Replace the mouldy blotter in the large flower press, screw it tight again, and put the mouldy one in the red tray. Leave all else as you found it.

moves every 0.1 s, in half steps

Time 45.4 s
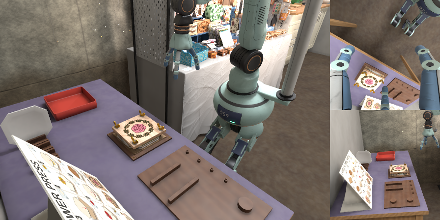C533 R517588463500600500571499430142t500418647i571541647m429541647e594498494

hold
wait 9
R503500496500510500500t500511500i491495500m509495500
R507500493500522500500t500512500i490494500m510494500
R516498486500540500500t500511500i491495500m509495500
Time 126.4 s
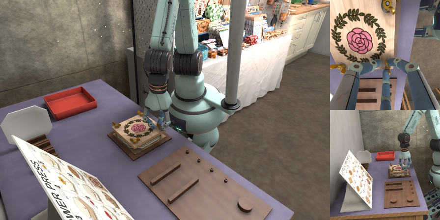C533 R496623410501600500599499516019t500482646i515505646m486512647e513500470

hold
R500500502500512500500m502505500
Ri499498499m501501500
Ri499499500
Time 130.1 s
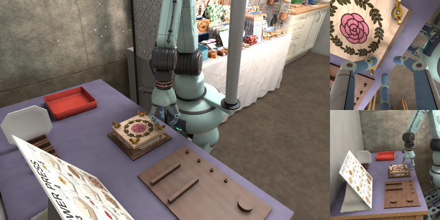C533 R500624416500600500580500560045t500471646i527515647m473516646e515499476

R519500448500534500500t500497501
R539500463500532500500t500497501
R549500482500532500500t500498501
R543500508498532500500
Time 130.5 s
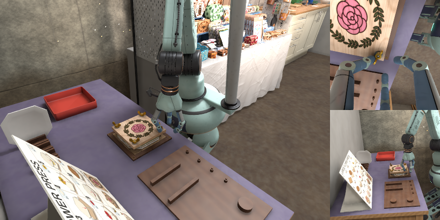C533 R506624409500600501593500537049t500465648i527515647m473516646e513500470

R532500529498532500500
R512500530500532498500t500504499
R493500525500532498500t500505498
R488500517500522500500t500505498
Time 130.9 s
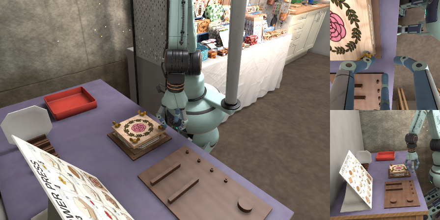C533 R510624413500600500598500517048t500467647i527515647m473516646e515499475

hold
hold
Rt500498501
R498502500500502498500t500497501
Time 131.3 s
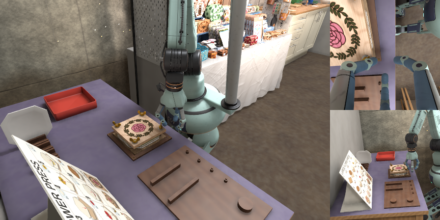C533 R509624414500600500599500511045t500472645i527515647m473516646e515499476

R487502504500514498500
R475502507500526500500t500496501
R463500493500532500500t500495502
R457500472500534500500t500494502
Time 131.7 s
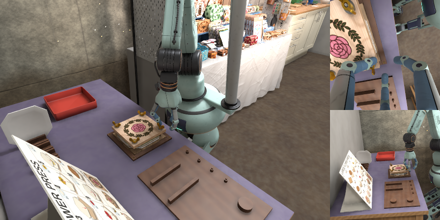C533 R504624414500600500600500495045t500471646i527515647m473516646e514499475

R472500450500532500500
R496500439500532500500t500496501
R525500451500532500500
R542500469500534500500
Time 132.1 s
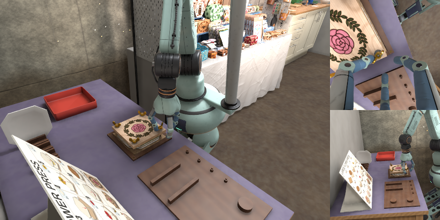C533 R504624403500600501594500467051t500462648i527515647m473516646e512501466

R546500500498534500500t500504499
R535500527498532500500t500506498
R508500543500532498500t500507498
R478500545500534498500t500504499
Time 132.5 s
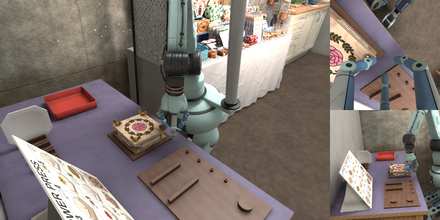C533 R509624408500600500584500446045t500471646i527515647m473516646e514500470

R454502528500536500500
R444500499500534500500t500498501
R452500467500534500500t500497501
R471500448500532500500t500496501
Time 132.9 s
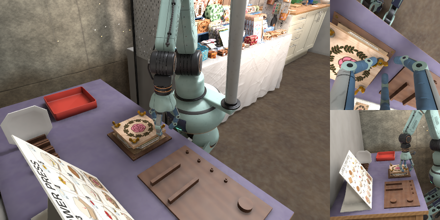C533 R499624406500600500567500426046t500469646i527515647m473516646e513500469

R499500445500532500500
R524500455500532500500
R539498481500532500500
R543500510498534500500t500504499
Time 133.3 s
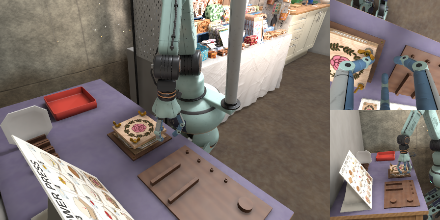C533 R502624398500600500550500413049t500465647i527515647m473516646e512502463

R523500537498534500500t500504499
R499500552500534500500t500503499
R468500544500534500500
R446502525500534500500t500497501
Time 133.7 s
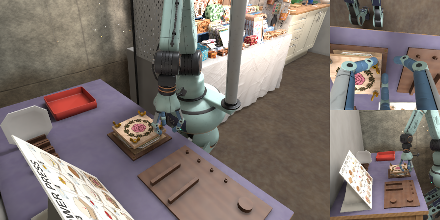C533 R501623407500600499523499403045t500472645i527515647m473516646e513500469

R442502494500534500500
R452500467500532500500t500496501
R476498452500532500500t500498501
R503498450500532500500
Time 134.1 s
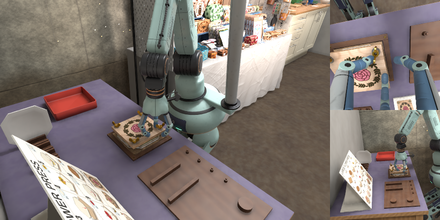C533 R493623400500600500499500400050t500464648i527515647m473516646e510502464

R529500468500532500500
R541500493500534500500t500505499
R537500525500534500500t500504499
R520500549498534500500
